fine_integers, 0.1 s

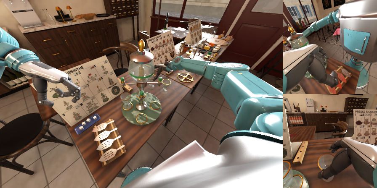R 652 -386 120, 12 63 -77, 98 -19 0, 85, tips 15 -3 124, 24 97 125, 6 97 125. L 420 105 327, -46 13 -88, 26 97 1, 34, tips 15 -13 111, 16 -81 111, 6 -43 74. Base. Camera 149 -36 573, 60 -30 -74, -45 -89 0
65150,-38633,11955,-20075,-16608,-7212,8463,1531,-289,12426,2424,9662,12508,633,9687,12550,42007,10522,32740,-3398,-26252,-944,3407,1529,-1308,11067,1567,-8091,11146,621,-4339,7422,0,0,0

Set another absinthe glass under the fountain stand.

65241,-38679,9855,-20080,-16612,-7220,7366,1525,222,12421,2426,9051,12588,634,9221,12549,42021,10522,32750,-3398,-26251,-943,3408,1524,-1309,11068,1564,-8087,11151,623,-4341,7434,3,-23,1
